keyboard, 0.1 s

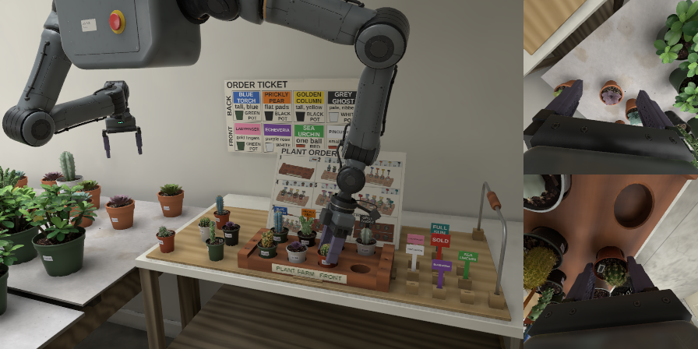R 159 494 972, -27 96 -4, 15 0 -99, 56. L -488 295 1379, 0 100 0, -92 0 -40, 94. Base. Camera 567, -1 27 96, 100 3 0

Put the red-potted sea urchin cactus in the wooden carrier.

R> z16
